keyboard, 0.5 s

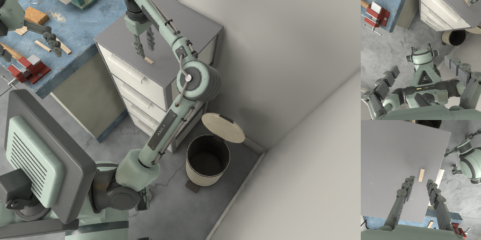R -131 682 599, 0 100 0, -64 0 -77, 36. L -380 485 404, 0 100 0, 99 0 12, 116. Camera 1624, -1 91 42, 100 1 0

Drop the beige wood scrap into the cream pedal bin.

R> a1 f35 q1
